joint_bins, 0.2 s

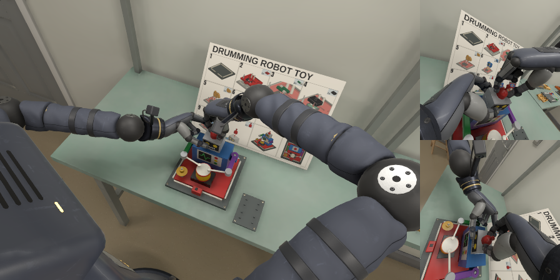R joints 122 32 -126 100 126 -34 -18, 533 -54 968, 0 -1 -100, 41 91 0, 10, tips 15 29 124, 15 63 125, 6 45 63, -10 43 56, -22 42 51. L joints 69 43 -87 114 20 -27 131, 532 -35 932, 1 -91 -42, -100 -2 0, 38, tips 15 -21 125, 23 -75 126, 6 -75 125, -10 -43 56, -22 -41 51. Torso joints 617. Base. Camera 65 -207 1591, 56 20 -80, 40 -92 5

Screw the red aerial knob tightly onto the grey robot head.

152 112 98 140 111 155 193 0 128 128 128 128 128 128 128 128 128 128 128 128 128 128 128 128 127 128 128 128 128 128 62 128 128 128 128 128 128 128 128 128 128 128 128 128 128 128 128 128 128 128
